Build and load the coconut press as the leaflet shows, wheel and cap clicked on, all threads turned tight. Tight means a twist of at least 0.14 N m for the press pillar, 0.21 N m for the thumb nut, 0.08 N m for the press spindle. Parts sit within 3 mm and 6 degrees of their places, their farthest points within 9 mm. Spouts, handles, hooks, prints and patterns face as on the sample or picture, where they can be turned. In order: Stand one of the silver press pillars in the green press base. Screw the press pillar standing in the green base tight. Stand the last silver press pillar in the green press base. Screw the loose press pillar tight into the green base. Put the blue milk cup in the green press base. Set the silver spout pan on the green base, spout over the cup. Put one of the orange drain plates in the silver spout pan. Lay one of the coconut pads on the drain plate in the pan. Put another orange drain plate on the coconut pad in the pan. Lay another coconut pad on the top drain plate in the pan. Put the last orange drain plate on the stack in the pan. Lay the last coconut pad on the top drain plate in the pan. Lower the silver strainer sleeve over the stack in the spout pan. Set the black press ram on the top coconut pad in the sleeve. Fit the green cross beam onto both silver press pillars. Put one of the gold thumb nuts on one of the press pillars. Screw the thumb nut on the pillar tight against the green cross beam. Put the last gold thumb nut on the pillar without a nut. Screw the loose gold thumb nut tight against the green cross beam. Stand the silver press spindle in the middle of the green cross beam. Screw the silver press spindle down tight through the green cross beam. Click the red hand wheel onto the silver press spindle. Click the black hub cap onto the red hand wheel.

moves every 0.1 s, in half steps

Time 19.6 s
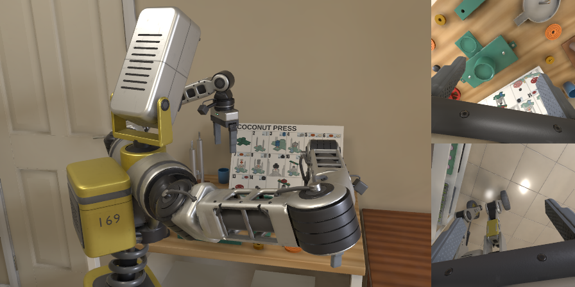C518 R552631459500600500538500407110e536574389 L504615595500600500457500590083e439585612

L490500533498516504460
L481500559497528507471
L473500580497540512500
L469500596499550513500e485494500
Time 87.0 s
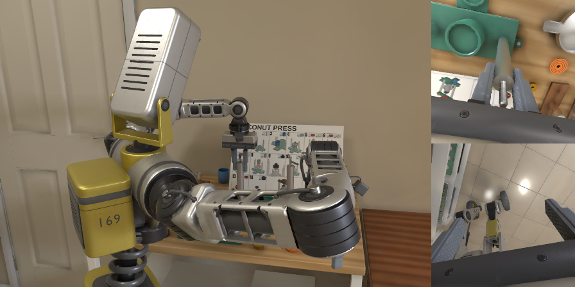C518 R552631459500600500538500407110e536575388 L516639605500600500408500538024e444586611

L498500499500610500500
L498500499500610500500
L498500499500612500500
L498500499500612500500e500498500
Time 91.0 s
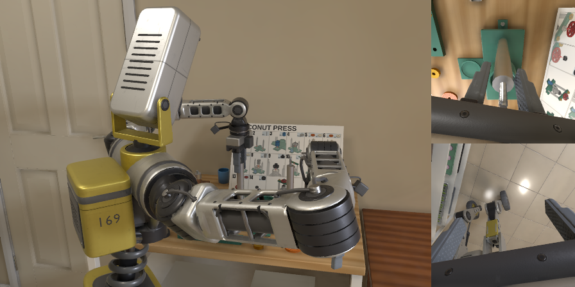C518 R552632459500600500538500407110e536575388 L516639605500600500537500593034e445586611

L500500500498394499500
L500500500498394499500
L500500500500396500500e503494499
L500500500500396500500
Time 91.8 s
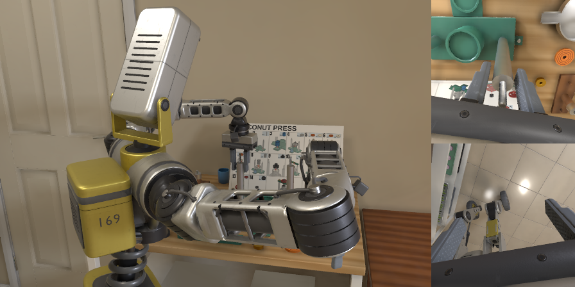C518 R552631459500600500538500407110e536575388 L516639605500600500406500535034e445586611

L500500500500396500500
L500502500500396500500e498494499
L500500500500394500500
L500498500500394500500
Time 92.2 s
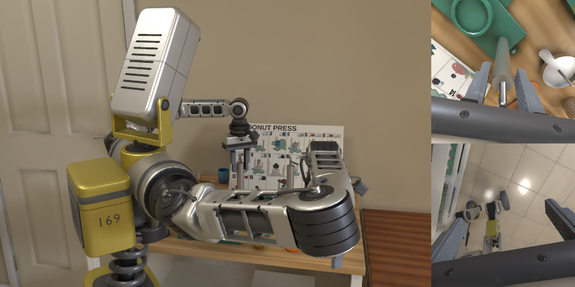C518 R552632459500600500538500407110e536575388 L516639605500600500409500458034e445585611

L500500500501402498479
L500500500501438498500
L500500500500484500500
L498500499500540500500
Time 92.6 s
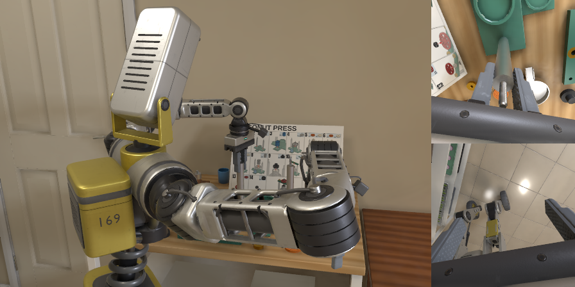C518 R552631459500600500538500407110e536575388 L516639605500600500437500422024e445586611

L498500499500582500500e496496500
L500500500500600500500
L498500499500604500500
L498500499500604500500
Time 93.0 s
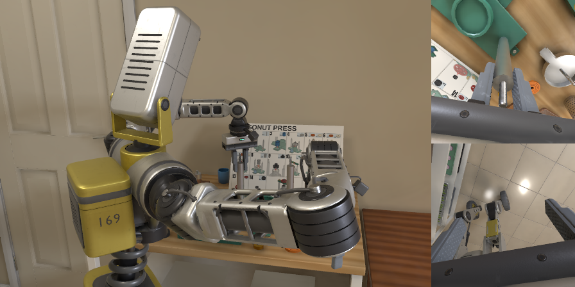C518 R552631459500600500538500407110e536575388 L516639605500600500402500480024e444586611

L498500499500604500500e500500500
L498500499500604500500
L498498499500606500500
L498498499500606500500
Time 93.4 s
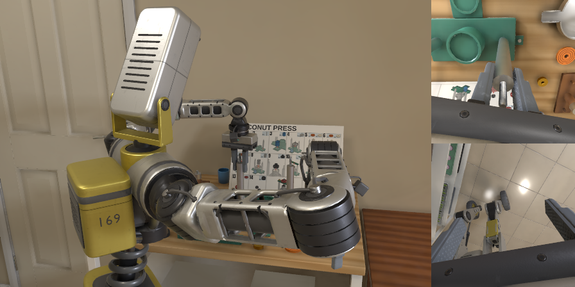C518 R552632459500600500538500407110e536575388 L516639605500600500417501555024e444586611

L498498499502604501500e500500500
L498498499502604501500
L498498499502604501500
L498498499502604501500e500498500
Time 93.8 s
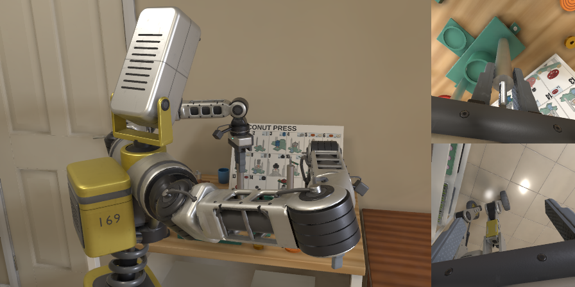C518 R552631459500600500538500407110e536575388 L516639605500600500480500598024e444587611

L498498499502604501500
L498498499502604501500
L498498499500604500500
L498498499500604500500e503496499
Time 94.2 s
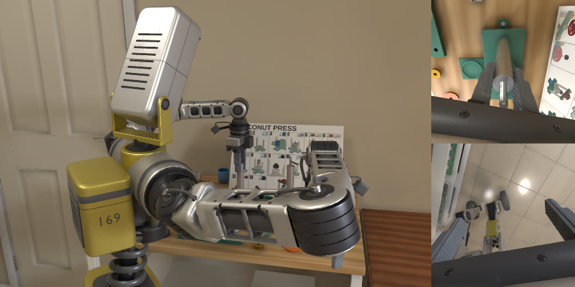C518 R552631459500600500538500407110e536575388 L516639605500600499555501583024e445588611

L500498500500604500500
L500498500500604500500
L498498499501604498500
L498498499501604498500e496496500
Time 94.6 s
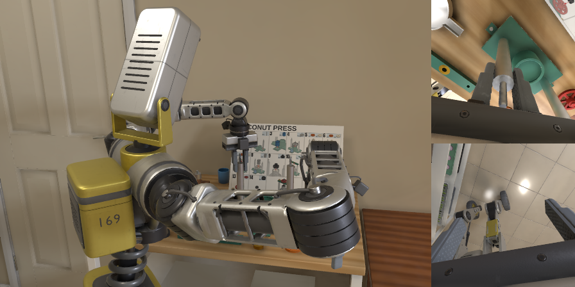C518 R552631459500600500538500407110e536575388 L516639605500600500598500520024e445588611

L500498500500604500500
L500498500500604500500
L500498500501606498500
L498498499500608500500
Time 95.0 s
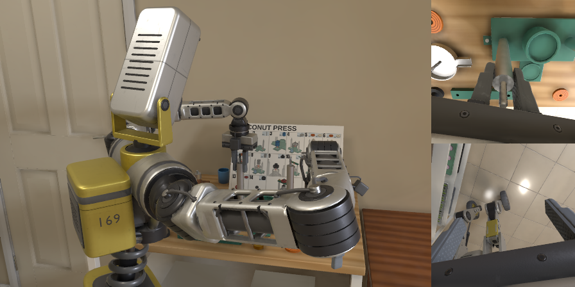C518 R552631459500600500538500407110e536575388 L516639605500600500585500447025e445588611

L500498500500602500500e500498500
L500498500500564500500
L500498500500526500500
hold
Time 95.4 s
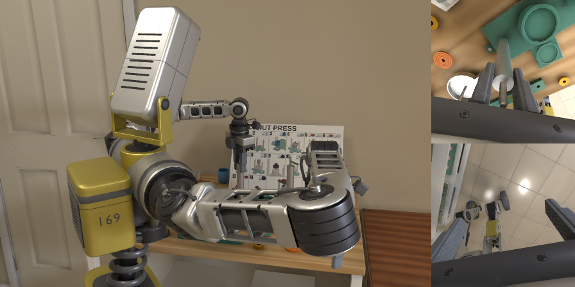C518 R552631459500600500538500407110e536575388 L516639605500600500551500414024e445588611

hold
L498498499500502500512
hold
hold
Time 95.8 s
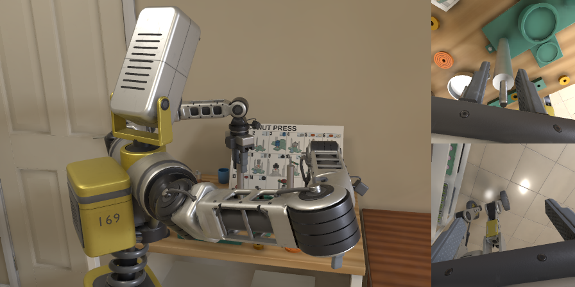C518 R552631459500600500538500407110e536575388 L516639605500600500550500414036e445588611

hold
L500498500
L500482500
L500460500
L502434501
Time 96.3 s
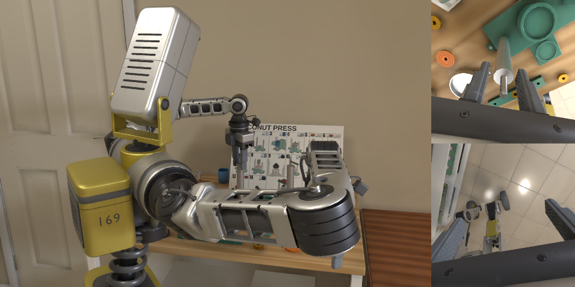C518 R552631459500600500538500407110e536575388 L516635605500600500550500413036e445587611

L498418504501500498500
L490426524504498495500
L477448551507492490531
L466484583510488482500e438502506
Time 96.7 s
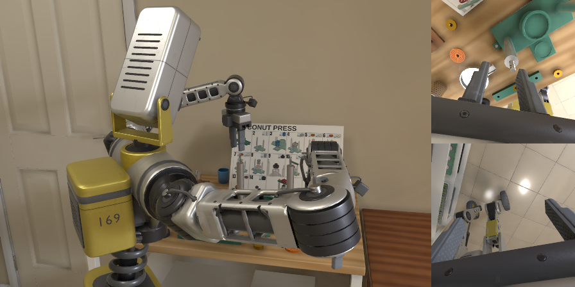C518 R552632459500600500538500407110e536575388 L514620610504600503552500415051e442583611

L456514605513486480500e417516505
L452528614516484479500e412524501
L451532616517482477500
L451530616517484477500
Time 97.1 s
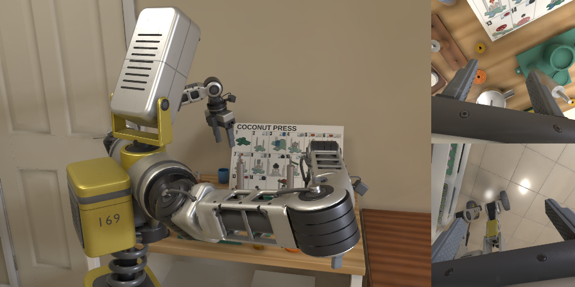C518 R552631459500600500538500407110e536575388 L504624634519597515562500422067e424587611

L451528616518484479500
L462532617520482478500
L477540617522482479500
L501548616522482479500
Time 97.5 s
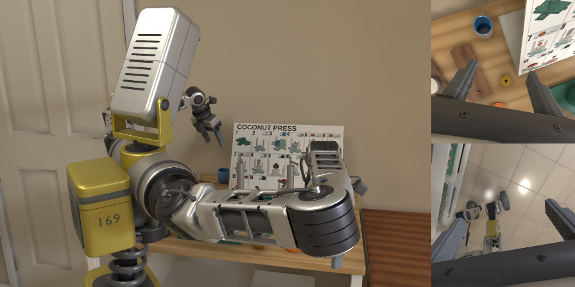C518 R552631459500600500538500407110e536575388 L495632660531590532572500430067e414592610

L523556613522482479500
L537568599521484483500
L539578585518486484500
L529590552511492490500e550520507
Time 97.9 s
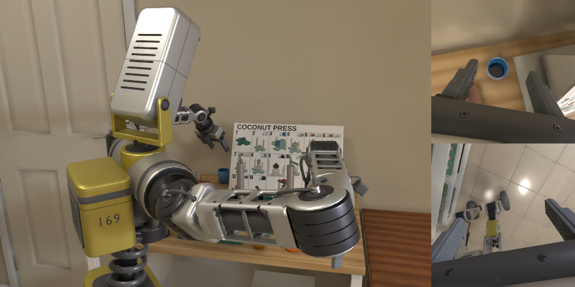C518 R552631459500600500538500407110e536575388 L500646682537579549580500439067e423595611

L514594522506496496500e536518503
L507576503
L505550498
L503524499
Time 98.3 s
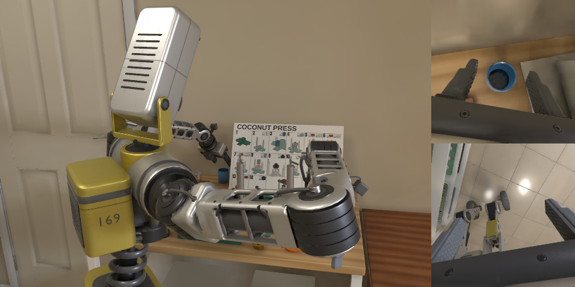C518 R552631459500600500538500407110e536575388 L502662685538577552581500441067e429598612

L501508498
hold
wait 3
L500500500
L500502500
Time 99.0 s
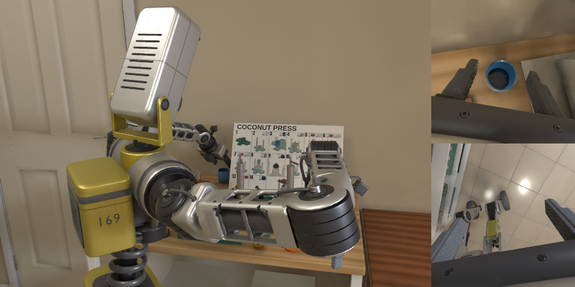C518 R552631459500600500538500407110e536575388 L502663685538577551581500441067e429599612

hold
hold
hold
L502510501501500498500
L504522502
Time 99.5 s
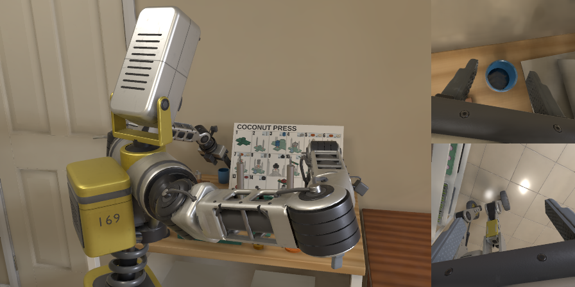C518 R552631459500600500538500407110e536575388 L502664685538577552581500441067e430599612

L504534502
L502538501
L500534500
L500524500
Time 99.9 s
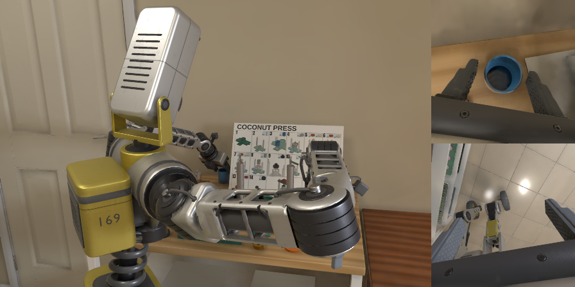C518 R552631459500600500538500407110e536575388 L503672685538577552581500441067e433602612

L500512500
hold
hold
L500500500500500500479
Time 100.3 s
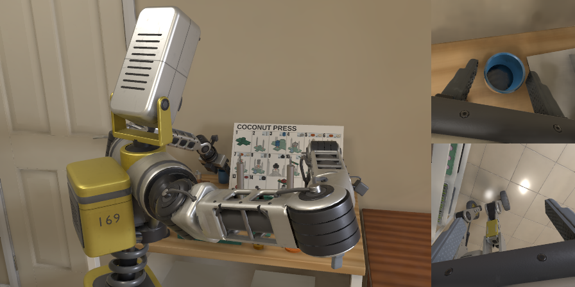C518 R552631459500600500538500407110e536575388 L503673685538577552581500441067e433603612

hold
hold
L500500500500500500496
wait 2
L500482500
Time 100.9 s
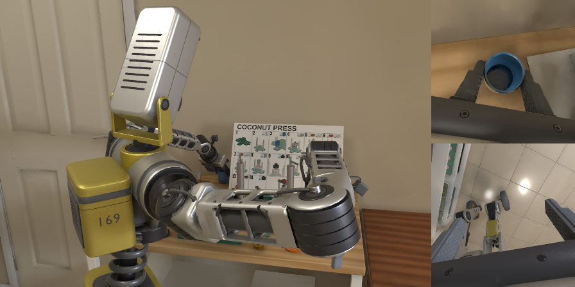C518 R552631459500600500538500407110e536575388 L503673685538577552581500441049e433603612

L500460500
L499430497
L492414488
L468430460
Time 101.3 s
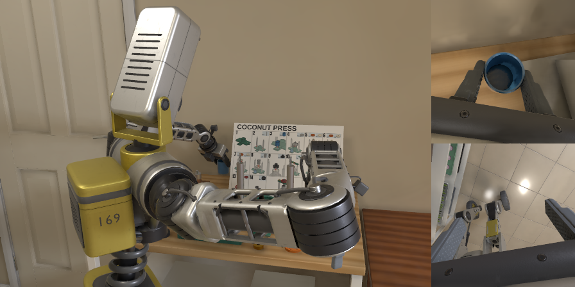C518 R552631459500600500538500407110e536575388 L502660684538577552581500441049e427598612

L444460429
L435488408
L444506394
L468512383500498500500
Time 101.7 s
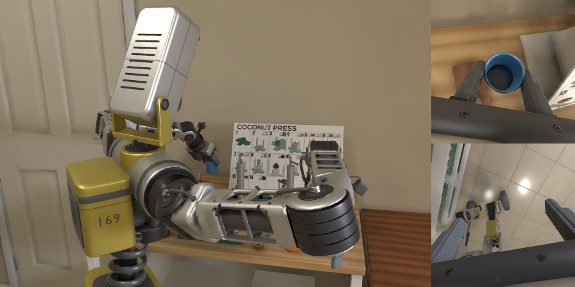C518 R552631459500600500538500407110e536575388 L490655666538576552581500441049e406595607

L494512379
L515510377
L525510378
L532508378498498499500
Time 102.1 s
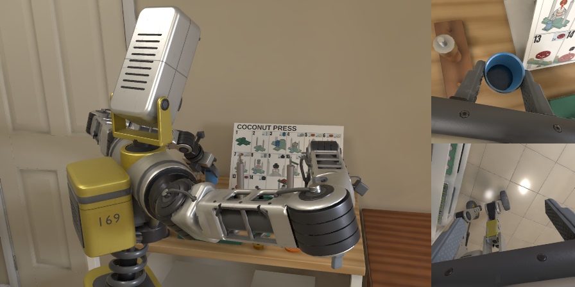C518 R552631459500600500538500407110e536575388 L492657639538576553581500442049e402594605

L532508378
L532506378
L531506380e572512525
L533506381e592510523
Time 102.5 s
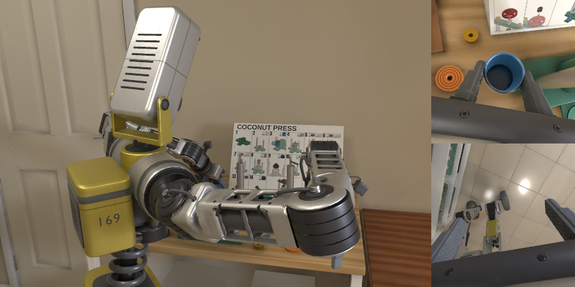C518 R552631459500600500538500407110e536575388 L499658613538576553582500443049e414597609

L536506385500498500500e614516519
L546510389e635520511
L565508402
L586510420
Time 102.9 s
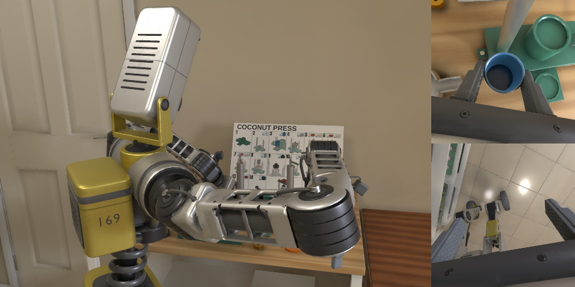C518 R552631459500600500538500407110e536575388 L510660589537576554582500443049e442601612

L598514436
L596518450498498499500
L581524464
L548530480
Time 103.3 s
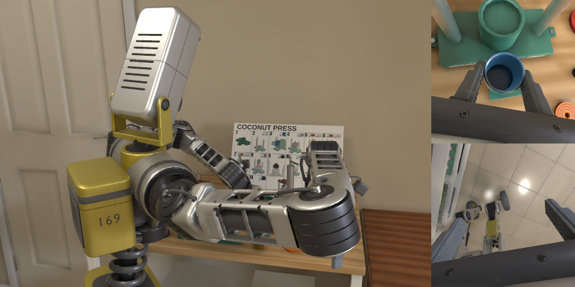C518 R552631459500600500538500407110e536575388 L530664578536576554583500445049e466606604

L516532494
L500522500
hold
hold
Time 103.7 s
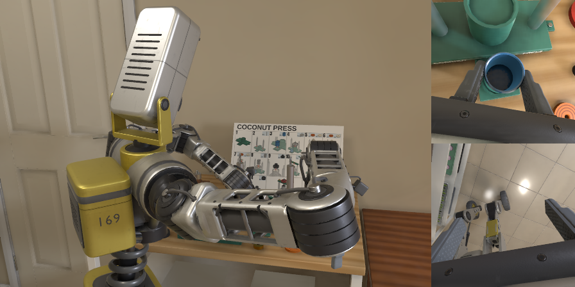C518 R552631459500600500538500407110e536575388 L532668577537576553583499444049e468608603

hold
L499506502502500501500
L498512504
L499516502
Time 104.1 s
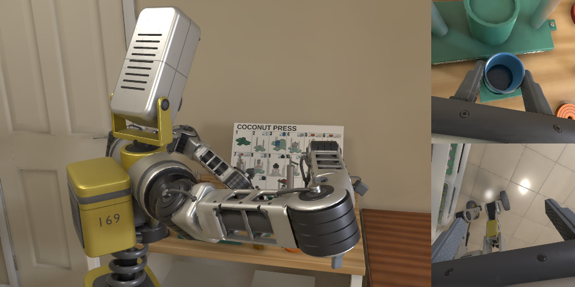C518 R552631459500600500538500407110e536575388 L532670578536576554583500444049e468609602

L499518502
hold
hold
hold
L501502498500500500513
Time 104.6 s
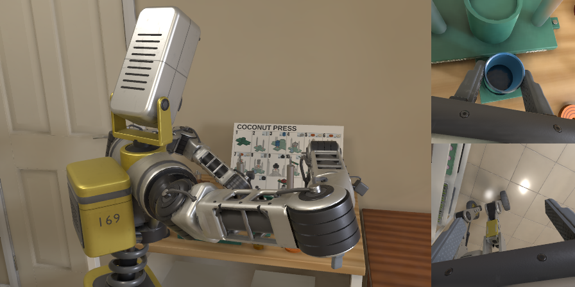C518 R552631459500600500538500407110e536575388 L532672578536576554583500444049e468610602

hold
L500502500
hold
L500490500
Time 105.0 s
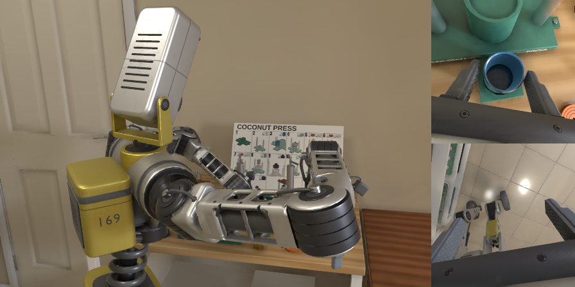C518 R552631459500600500538500407110e536575388 L532672578536576554583500444062e468610602

L500472500
L494452504497498501500
L482438507496494505500
L454442519488484508468
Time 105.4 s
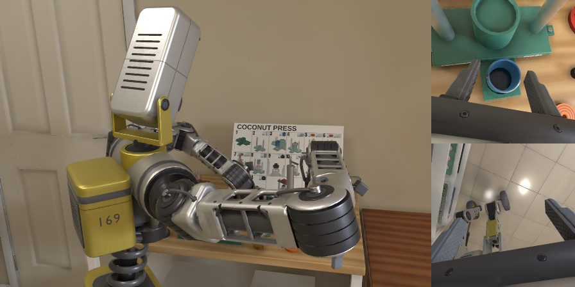C518 R552631459500600500538500407110e536575388 L530663578534577553584500446062e467606604

L414462536476468514500e430468535
L390480548469458515500
L383484547466456513500
L384486545462456512500
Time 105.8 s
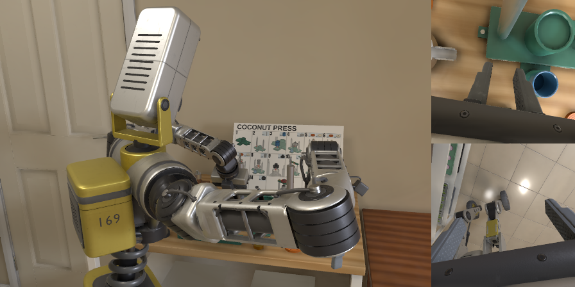C518 R552631459500600500538500407110e536575388 L508656587513590542596499471030e447600611

L384484545461456509500
L384484545463456505500
L387482542463456504500
L397486540465460500500
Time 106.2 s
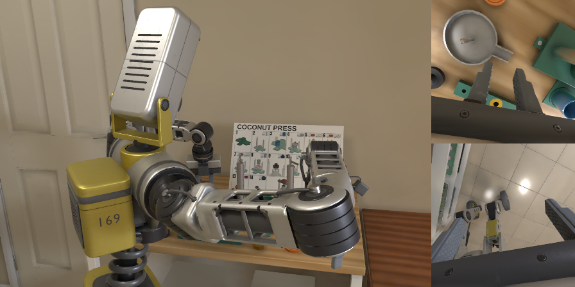C518 R552631459500600500538500407110e536575388 L483653596500599517600500504030e415595610

L412494536469464497500
L439510525479474497500
L473526512491488500500
L495528502497498501500
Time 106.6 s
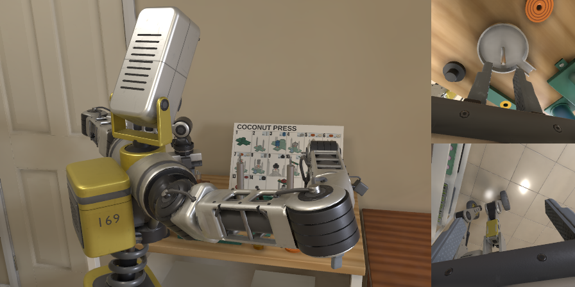C518 R552631459500600500538500407110e536575388 L470654602500600500597500523030e398592603

hold
hold
L500500500
hold
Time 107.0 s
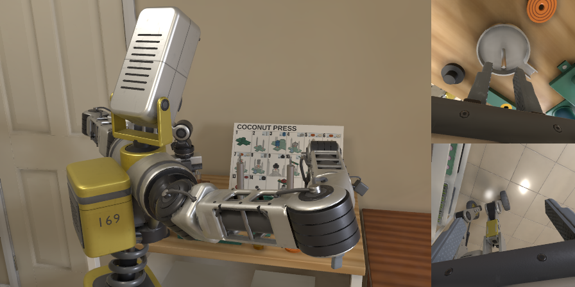C518 R552631459500600500538500407110e536575388 L470656602500600500597500523030e398593603

L500506500
L500516500
L502530501
L502540501
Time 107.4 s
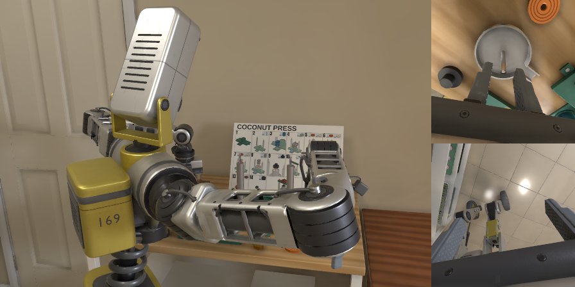C518 R552631459500600500538500407110e536575388 L470661602500600500597500523030e399593603

L500540500
L500530500
L500518500
hold
